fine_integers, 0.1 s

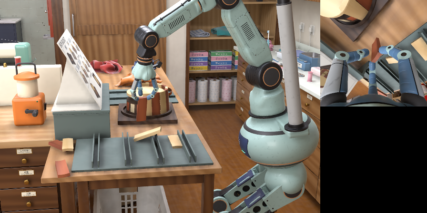R 472 80 157, 8 -23 -97, -30 92 -24, 32, tips 0 -20 143, 23 10 145, -25 10 145. Base. Camera 464 1737 633, -4 -95 -30, -100 4 0
47231,7981,15663,-4801,30391,-3677,3183,0,-2024,14332,2326,955,14526,-2453,968,14479,0,0,0

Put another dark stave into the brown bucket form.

47925,3463,15827,-869,31113,-2702,1701,0,-2010,14325,1302,757,14177,-1440,775,14147,-7,18,0
